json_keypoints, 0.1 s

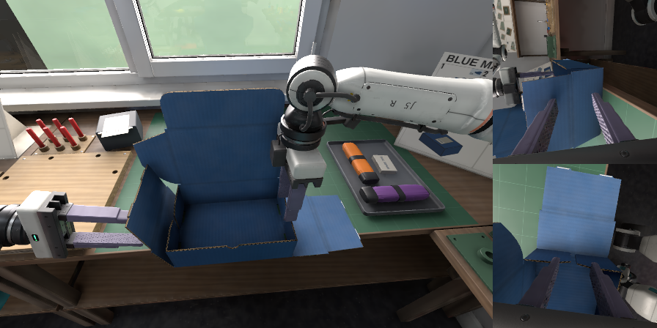R 424 -117 847, -4 0 -100, -100 -1 4, 51. L 390 188 842, 5 -96 -29, -13 28 -95, 58. Base. Head -5 43. Camera 151 -6 1229, 72 -6 -69, -8 -100 0
{"right": {"points": [428.0, -117.1, 966.4, 459.2, -116.4, 845.2, 387.8, -117.2, 847.9]}, "left": {"points": [383.8, 302.4, 877.2, 384.3, 198.9, 805.1, 394.7, 176.8, 879.0]}, "base": [0.0, 0.0, 0.000], "head": [-0.081, 0.758]}

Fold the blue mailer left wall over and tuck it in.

{"right": {"points": [430.2, -118.1, 955.7, 461.0, -117.6, 834.1, 388.1, -118.4, 837.5]}, "left": {"points": [391.8, 281.7, 879.0, 392.9, 179.4, 805.1, 393.7, 155.5, 879.3]}, "base": [0.1, 0.0, 0.000]}
